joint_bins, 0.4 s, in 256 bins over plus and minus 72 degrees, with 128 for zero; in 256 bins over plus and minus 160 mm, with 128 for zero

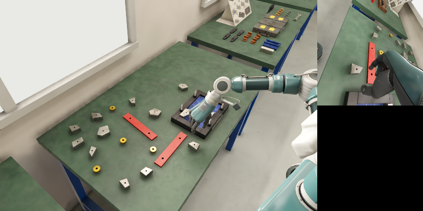R joints 98 61 -111 101 124 -54 -62, 491 -178 937, 1 -1 -100, 6 100 -1, 29, tips 15 17 125, 15 77 125, 6 44 74, -10 40 66, -22 39 60. Torso joints 694. Base. Camera 99 374 1696, 56 -45 -69, -61 -79 2

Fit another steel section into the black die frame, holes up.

121 117 129 123 134 118 101 78 128 128 128 128 128 128 128 128 128 128 128 128 128 128 128 124 128 128 128
